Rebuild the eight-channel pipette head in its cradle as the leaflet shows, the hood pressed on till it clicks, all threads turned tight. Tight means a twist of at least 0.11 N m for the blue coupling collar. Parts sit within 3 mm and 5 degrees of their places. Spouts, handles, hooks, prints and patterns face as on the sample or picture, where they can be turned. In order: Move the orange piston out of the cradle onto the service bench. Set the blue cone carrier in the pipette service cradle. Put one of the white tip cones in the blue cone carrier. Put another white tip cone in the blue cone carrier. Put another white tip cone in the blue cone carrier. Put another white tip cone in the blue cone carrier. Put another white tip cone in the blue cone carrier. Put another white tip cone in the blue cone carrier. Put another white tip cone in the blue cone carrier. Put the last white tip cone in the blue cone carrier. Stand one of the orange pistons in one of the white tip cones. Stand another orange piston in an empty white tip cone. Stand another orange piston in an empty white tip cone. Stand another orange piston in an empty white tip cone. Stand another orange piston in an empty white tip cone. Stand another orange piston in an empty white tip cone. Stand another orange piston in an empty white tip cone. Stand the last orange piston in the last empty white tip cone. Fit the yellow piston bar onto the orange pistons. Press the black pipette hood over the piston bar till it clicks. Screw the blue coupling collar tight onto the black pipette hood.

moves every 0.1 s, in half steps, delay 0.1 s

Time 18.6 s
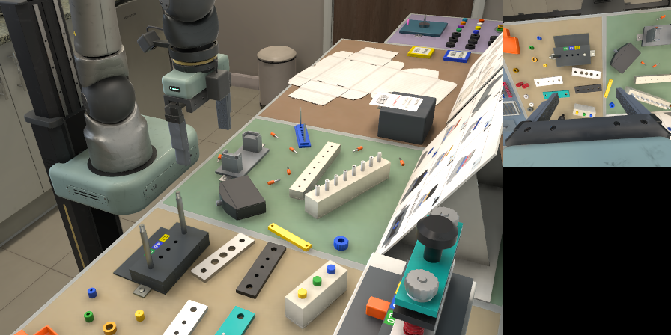C532 R476593423500600500547500588110e424515494

hold
R502500502
R506502512
R515506530
R523508549
R530512569500502500500
R532516587
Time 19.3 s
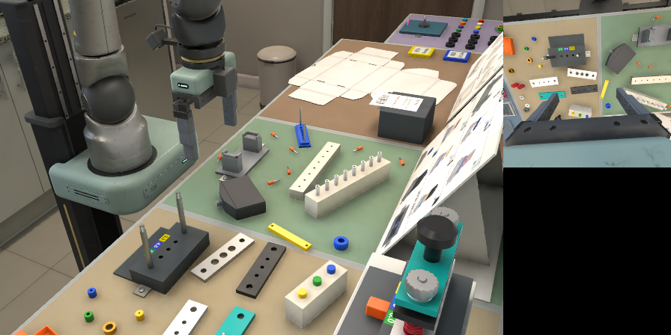C532 R479595429500600500547500588110e423514497

R528518599500502500500
R525522611
R517526620500502500500e463498539
R507528622e455498533
R495532626502502500500e449500529
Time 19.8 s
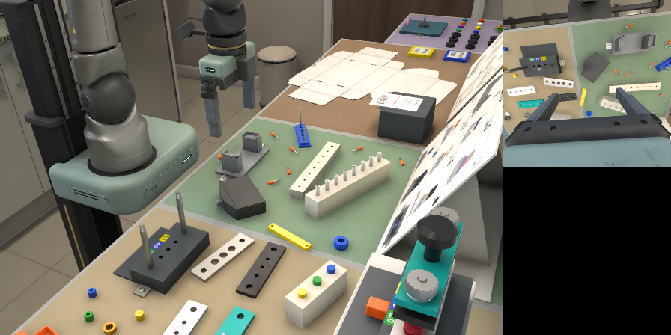C532 R486600456500600499549501587110e416513508

R483532618e449502523
R476532605502502500500e448504515
R470530593e450504507
R468528579500502500500e454506501
R470526565e460506499
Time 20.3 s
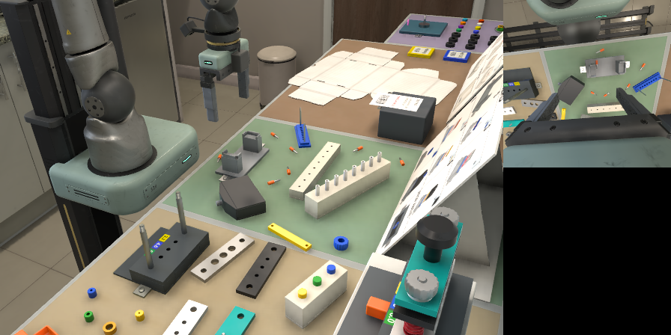C532 R481609487500600499550501586110e402514513

R473522551502502500500e468506497
R479516535e478504495
R486508520e486502496
R494504510
hold
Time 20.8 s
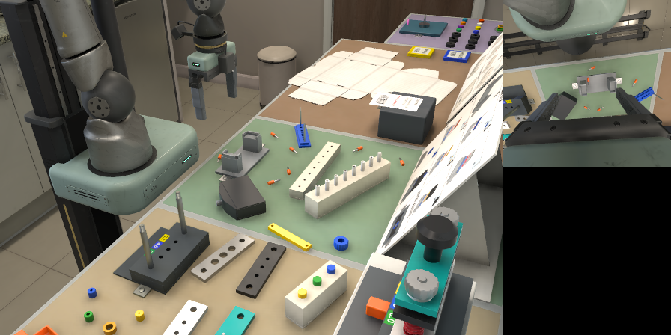C532 R474614500500600500552500586110e394515512

hold
hold
R500504498
R500516500e500516500
R500532500e498534500
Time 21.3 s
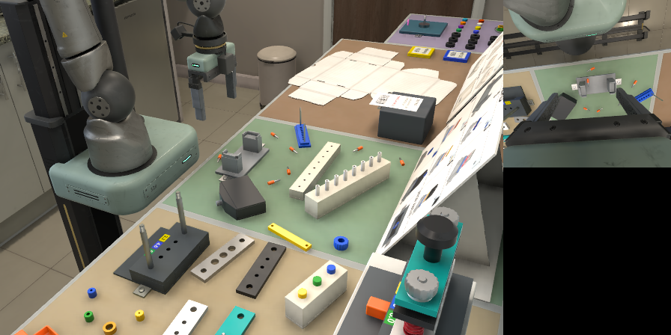C532 R474615500500600500551500586110e394515512

R500542500e500544500
R500550500e504542500
R500550500e504540500
R500544500e502540500
R500540500e498540500
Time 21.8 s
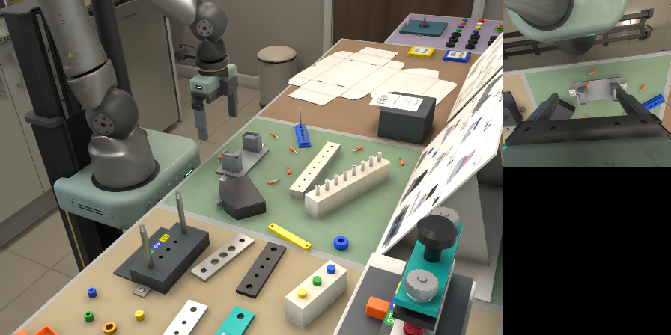C532 R474628500500600500551500586110e395525512

R500540500e500540500
R500538500e498540500
R500540500e500540500
R500540500e500540500
R500538500e498540500
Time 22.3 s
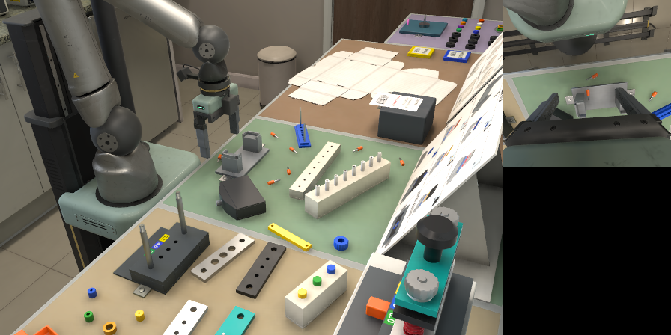C532 R474639500500600500551500586110e395537512

R500530500e494542500
R500516500e492532500
hold
hold
hold
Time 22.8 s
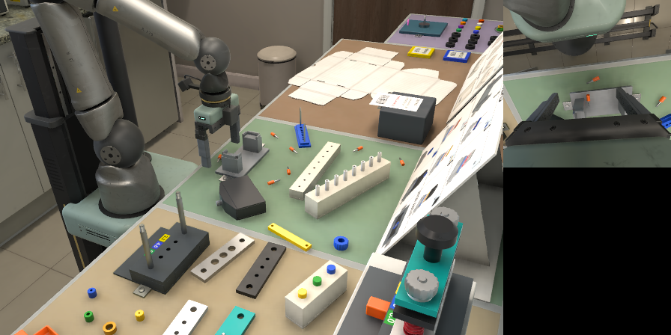C532 R474644500500600500551500586110e394545512

R500502500
hold
R502506500500500500460
R506514498500500500460
R508520498500500500460
R504520498500500500460
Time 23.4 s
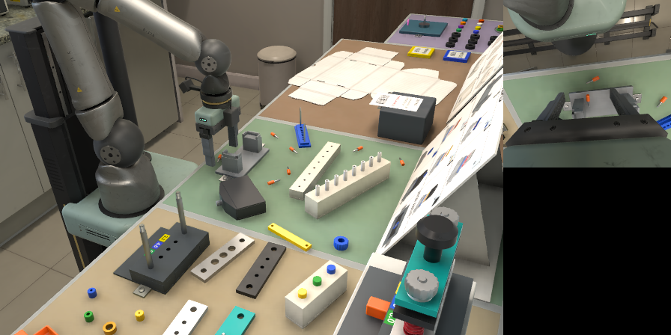C532 R475645500500600500551500586071e396545512

R500518498500500500460
R500512500500500500479
R502506500
hold
hold
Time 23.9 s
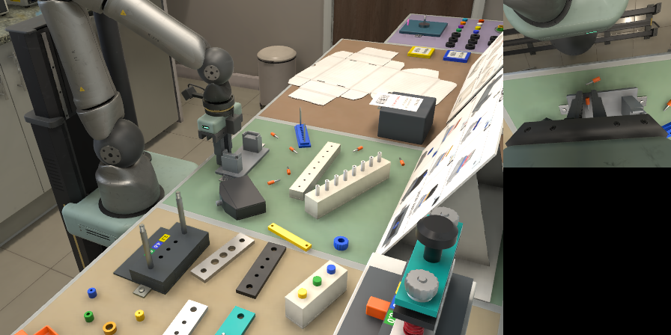C532 R475649500500600500551500586016e399544511

R500500500500500498484
hold
hold
hold
hold
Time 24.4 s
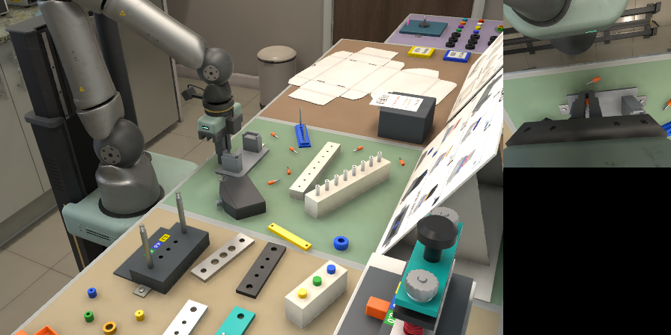C532 R475649500501600500551500586006e398544511

hold
R498484500
R498462500
R498434502
R504414502500502502500
R516414502500510502500
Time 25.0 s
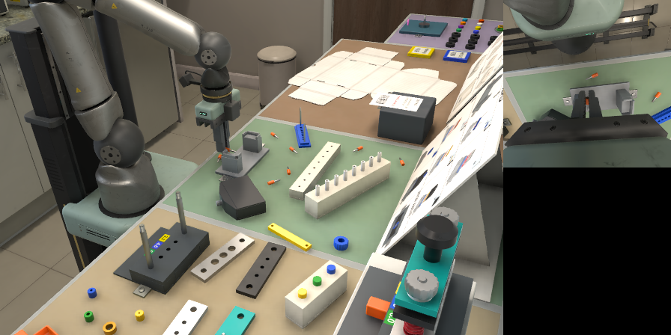C532 R475639500501600500552500586006e393545512

R532430503500520502500
R544466507500528500500
R552500509500534500500
R554516511500536500500
R554518511500536500500
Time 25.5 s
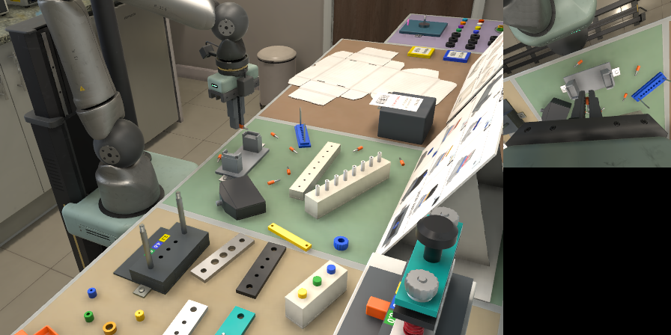C532 R486628501500600500570500571006e398544513

R552518509500536498500
R554518509500536498500
R554516509500536500500
R554518511500536500500
R552518509500536498500
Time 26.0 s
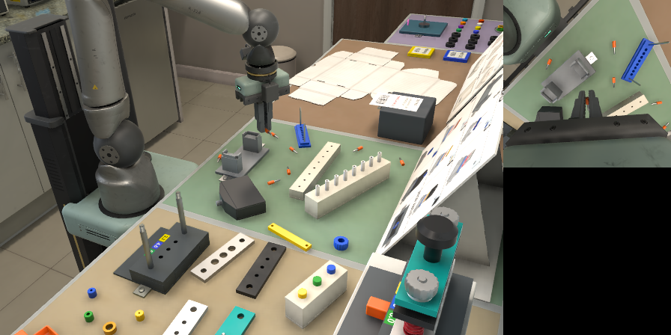C532 R501633504499600500590501543006e415543510

R552516509500534498500
R554516511502534500500
R552518511500536500500
R552518509500536498500
R552520509500534498500
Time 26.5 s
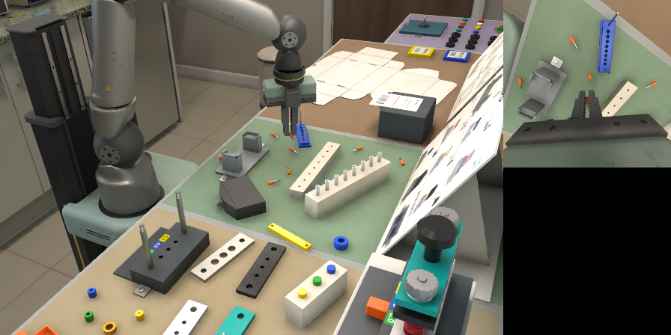C532 R515637507500600500600500510006e430544507

R550534509500532500500
R542550509500528500500
R524550505500518498500
R508538500500506498500
R500526498
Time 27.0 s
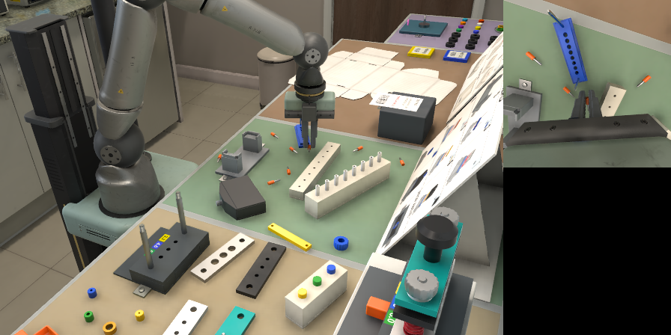C532 R526648509500600500599500486006e445548506

R500520500
R500510500
R500504500
hold
hold
R500502500500500500510
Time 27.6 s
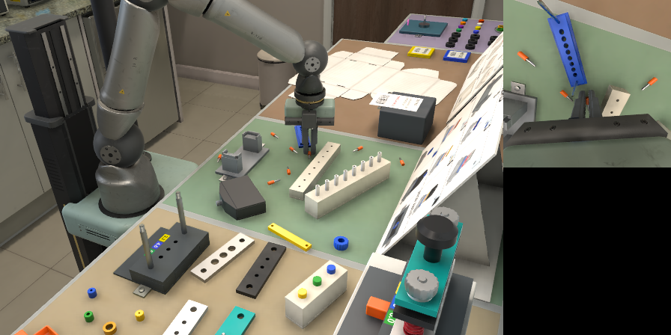C532 R526651509500600500599500486006e446549505

hold
hold
hold
R500492500
R500478502
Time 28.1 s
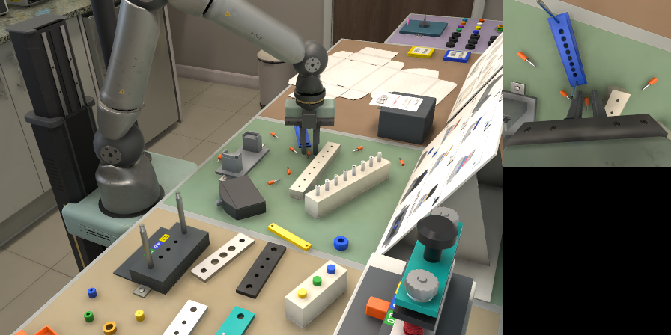C532 R526651509500600500599500486016e447549505

R498454506500498500500
R498430514500496500500
R497420530500494500500
R493426552500488500500
R492450568500484502500
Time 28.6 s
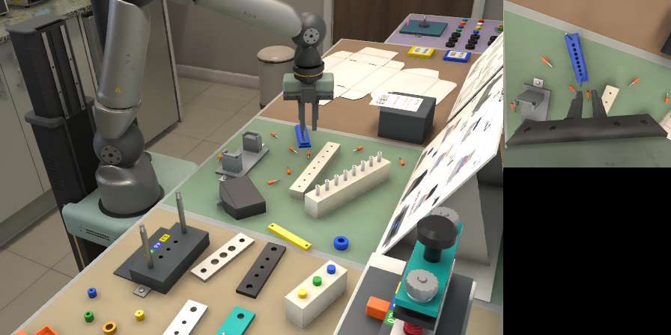C532 R525637512501600500599499489016e440547507

R490480574500482502500
R493508560500484500529
R495524532
R498526510
hold
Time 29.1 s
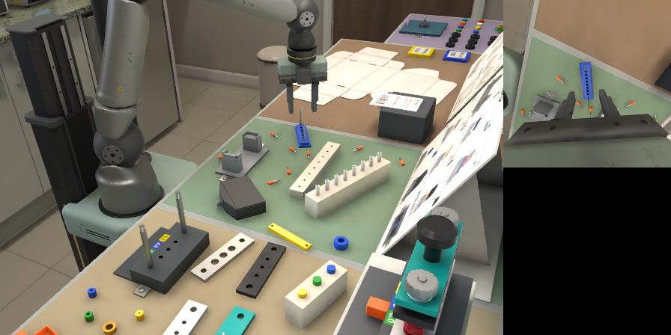C532 R523633528500600500600500502045e439546510

hold
hold
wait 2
R502516500
R502536500
R500552500
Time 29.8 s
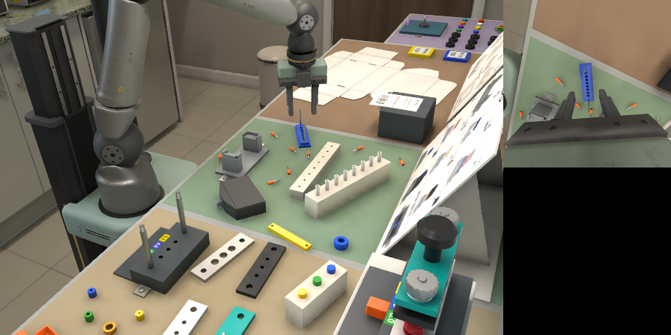C532 R523636528500600500600500502045e440547510

R498556500
R500552498
R500542498
R500524500
R500512500
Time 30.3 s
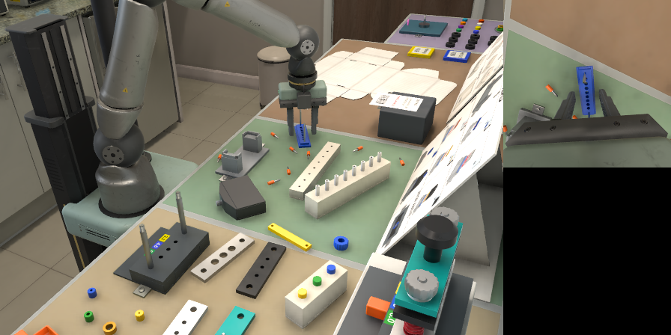C532 R523650528500600500600500502045e445548510

hold
hold
R502498500500500500478
hold
R500500500
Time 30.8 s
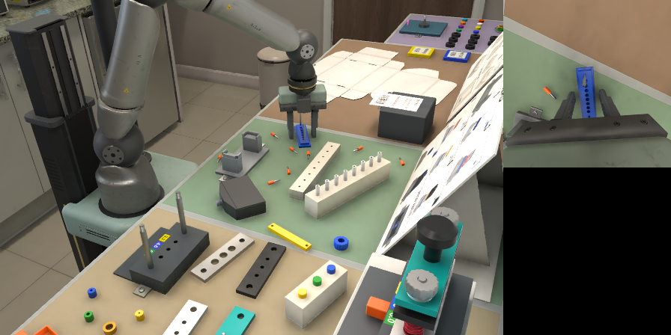C532 R523651528500600500600500502033e446549510

hold
hold
hold
R498482498500500500490
R492462494500502500500
R474444483500510500500
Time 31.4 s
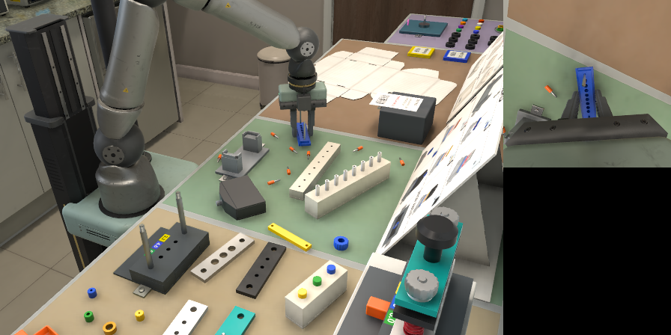C532 R523648528500600500600500502029e445548510

R453436467500520500500
R433442454500526500500
R423460446500530502500
R417474442500534502500
R415480440500534502500
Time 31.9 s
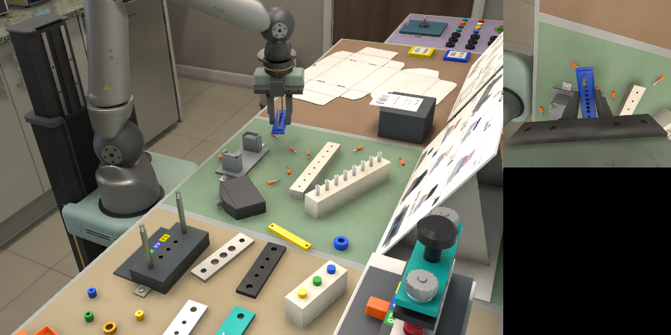C532 R507635516500600500598500480029e425544510

R415488442500534500500
R421498444500532500500
R441510457500524502500
R465520475498514502500
R486522488498506502500
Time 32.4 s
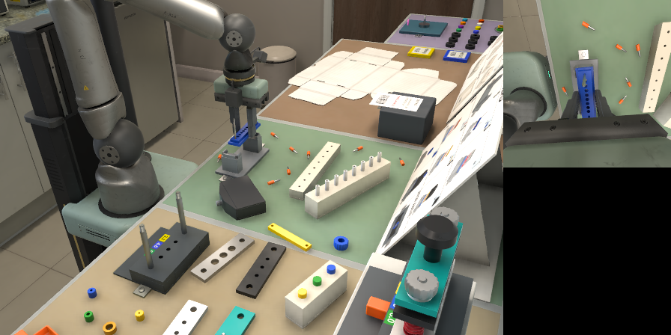C532 R487634502500600501589500454029e403544512

R494516498500502500500
R500508500
hold
R502500500
hold
hold
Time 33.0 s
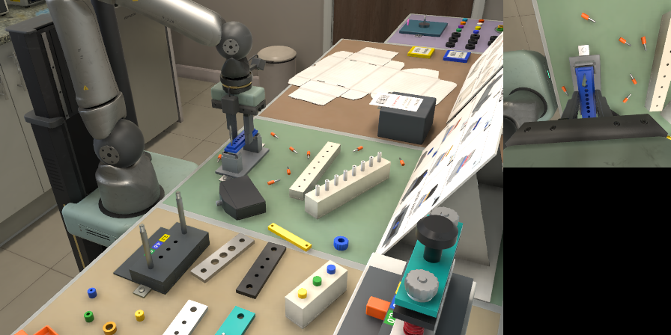C532 R486637502500600500588500452029e403544512

R500504500
R500508500
R500510500
R500508500
R500508500
R500508500
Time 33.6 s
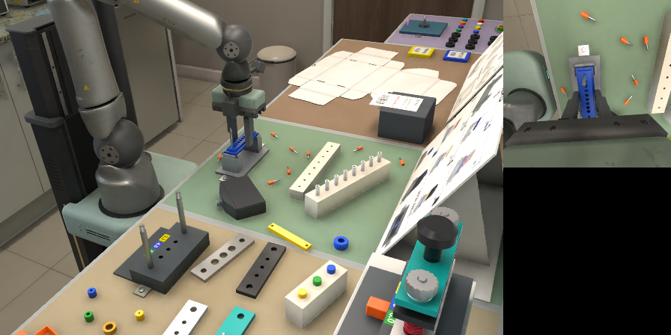C532 R486639502500600500588500452029e404543512

hold
R500502500
hold
hold
R500500500500500500511
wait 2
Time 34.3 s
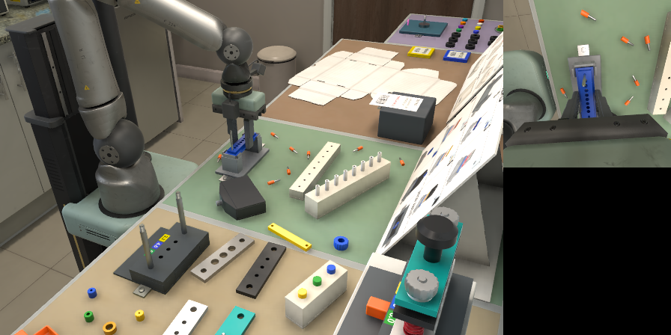C532 R486640502500600500588500452039e404543512

hold
R500492500
R502476500
R510458488500502500500
R523442467500508500500
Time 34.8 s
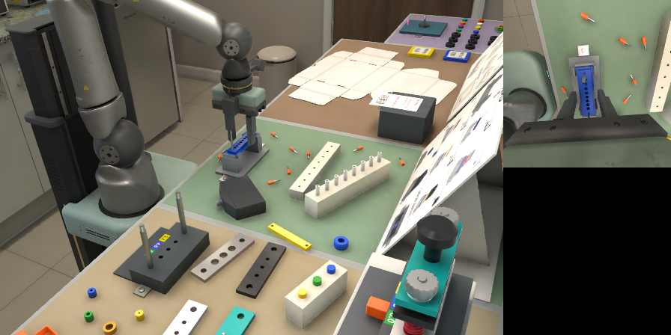C532 R486636501500600500588500452040e403544512

R539448447500512500500
R552474431500516500500
R560496423500518500500
R562502419500520500500
R562500421500520500490
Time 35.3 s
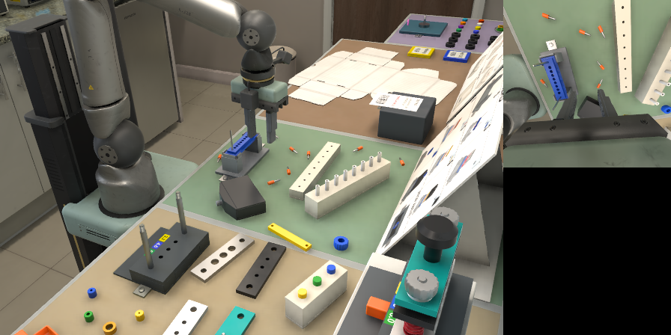C532 R499628485500600501580500440040e414543509

R562500421498520500500
R562502421498518500492
R562502419500518500500
R560506421500518498495
R556516425498518498500
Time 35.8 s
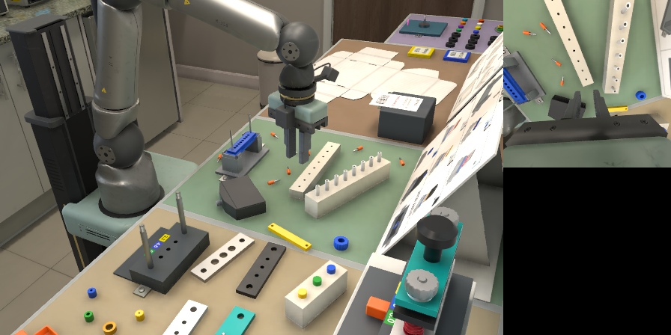C532 R517628462500600501568501427018e435546500

R545524443498514500500
R525532469500508500500
R508524488
R502512496
hold
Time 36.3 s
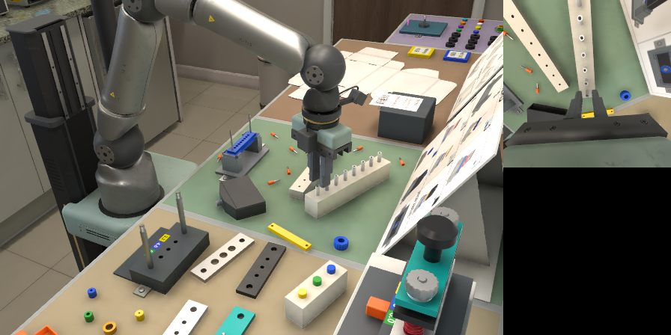C532 R525634451500600500561501421018e448551493

hold
hold
R500516502
R500532500
R500528500
R498512500
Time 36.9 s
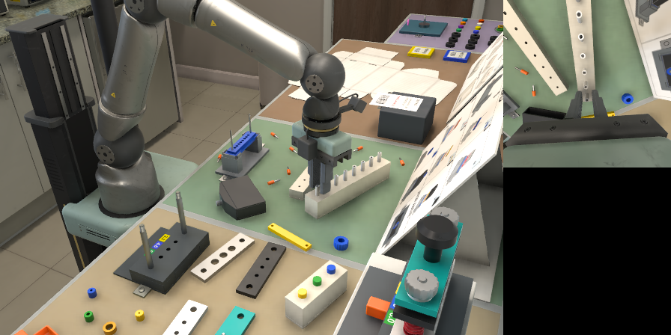C532 R525639452500600500561500421018e449551492

R500504500
hold
R500500500500502500488
hold
hold
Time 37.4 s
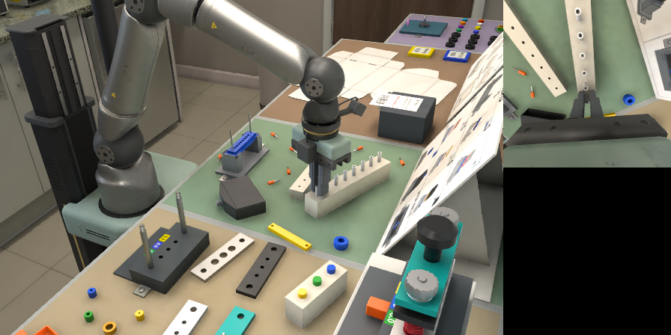C532 R525640452500600500561500420007e449552492

hold
hold
R500500500500498500497
R500500500500498500504
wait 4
R500484500
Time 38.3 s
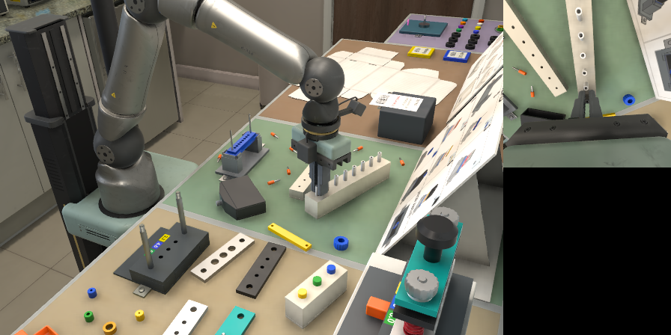C532 R525640452500600500561500421007e449552492

R500464500
R500436500
R498416502
R486412514500498500500
R473422529500492500500
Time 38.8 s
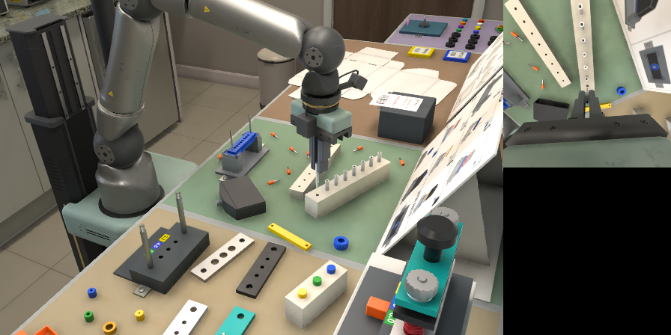C532 R524627452500600500561500421007e446550494

R455452549500486500500
R440486565500482500500
R432506574500482502500
R432510572500482502500
R434510572500480500500
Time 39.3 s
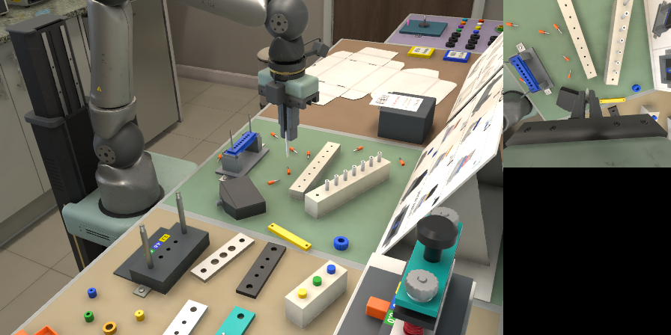C532 R509617468500600500572500431007e429544502

R432510572500480500500
R432510574502480502500
R434510574502480502500
R434516570500482500500
R439522563500484500500
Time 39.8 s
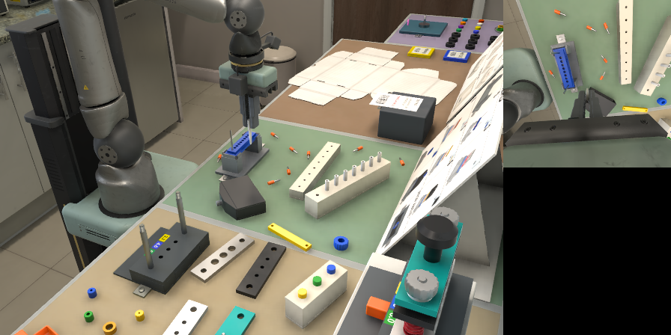C532 R491620488500600500584500446007e407543511

R461526543502488500500
R480528520
R494518506500498502500
R498506502
hold
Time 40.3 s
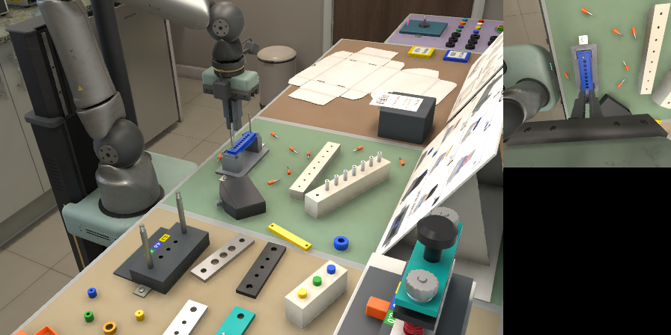C532 R483626496500600500588500452007e397545514

hold
R502508500
R500518500
R500528500
R500536500
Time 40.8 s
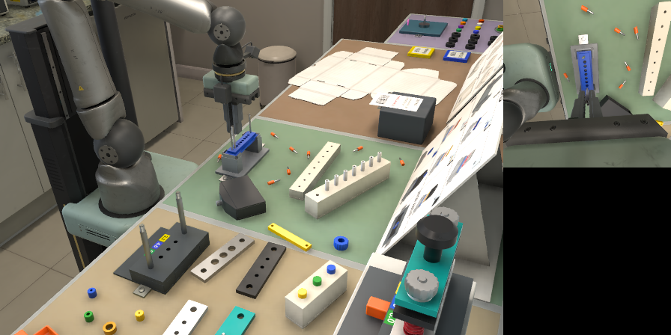C532 R483628496500600500588500452007e398544514

R500538500
R500530500
R500518500
hold
hold
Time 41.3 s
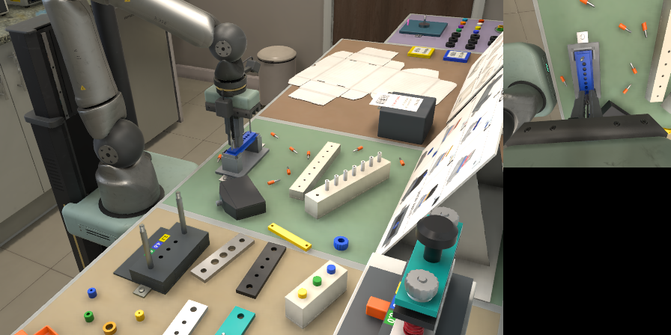C532 R483636496500600500588500452007e401544513

R500500500500500500511
hold
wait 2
R500498500
R500482500
R502462500
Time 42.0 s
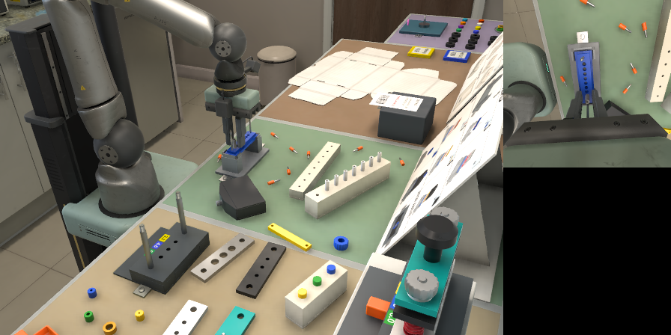C532 R483636496500600500588500452018e401544513

R504432496500502498500
R510410492
R522408481500506500500
R539424467500510502500
R557464451500514502500
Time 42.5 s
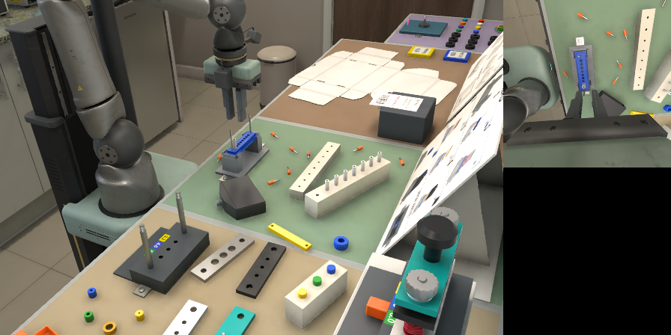C532 R485617494501600500587499450018e398544514

R573506436500518500500
R578526432500520500500
R576530432500520500500
R578530432500520500500
R578530432500520498500
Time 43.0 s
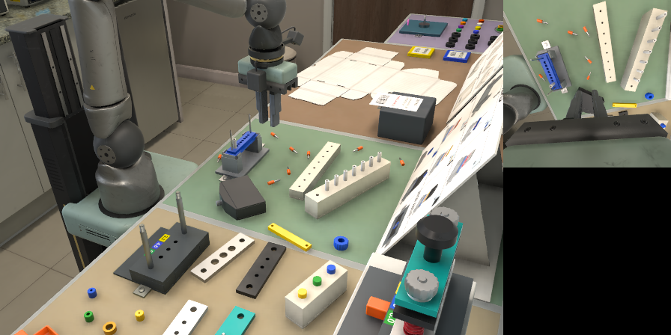C532 R504616478500600500577500437018e420543507

R578530434500520498500
R576532434500520500500
R569544438498518500500
R557554451498514498500
R537552471500508498500
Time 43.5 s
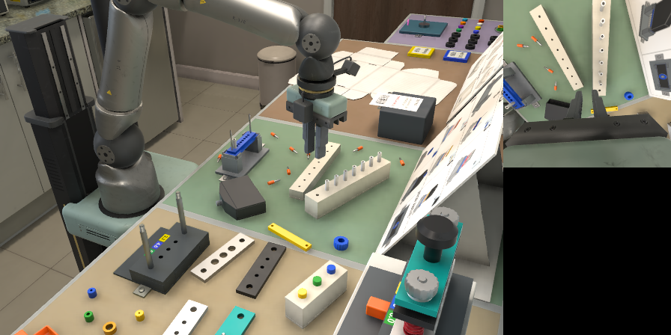C532 R525625460499600500564501423018e444549496

R516544488500504498500
R502524496
hold
R500500500
hold
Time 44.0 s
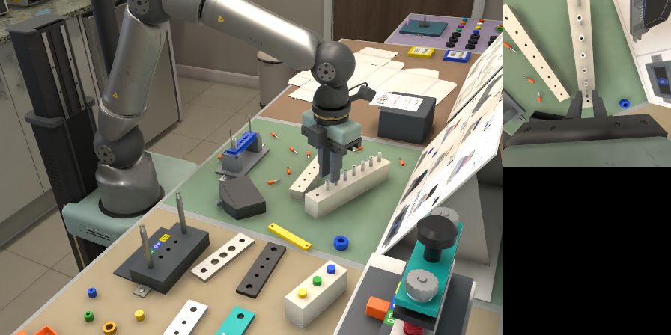C532 R530635456500600500561500421018e451552493

R500502502
R500518500
R500530500
R500526500
R500512500
hold
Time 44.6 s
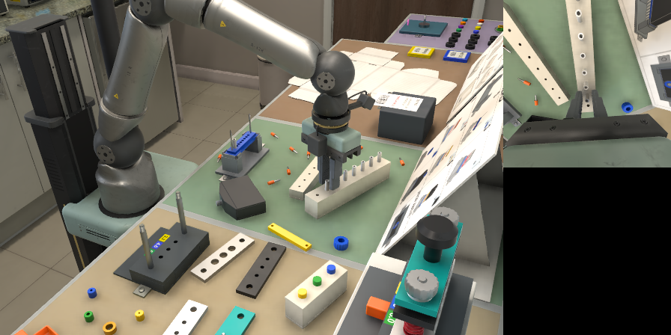C532 R530639456500600500561500421018e452553492

hold
R500500500500500500489
hold
hold
R500500500500500500497
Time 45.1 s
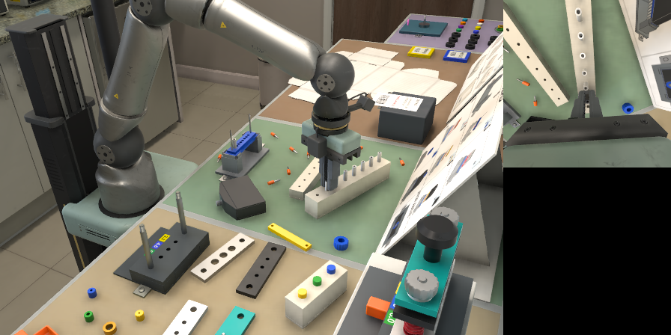C532 R530640456500600500561500421007e452553492

hold
hold
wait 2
R500484500
R500462500
R500434500
